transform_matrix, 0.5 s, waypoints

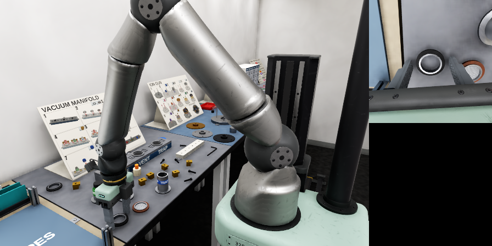R 179 -369 15, 0 0 -100, -99 -17 0, 65. Base. Camera 582 109 494, -81 -50 -31, -53 85 -1
matrix: 0.172 -0.985 -0.001 0.179 -0.985 -0.172 0.002 -0.369 -0.002 0.001 -1.000 0.015; gripper: 0.065
base: 0.000 0.000 0.000

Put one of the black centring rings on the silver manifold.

matrix: 0.173 -0.985 0.000 0.178 -0.985 -0.173 -0.001 -0.369 0.001 0.000 -1.000 0.028; gripper: 0.040
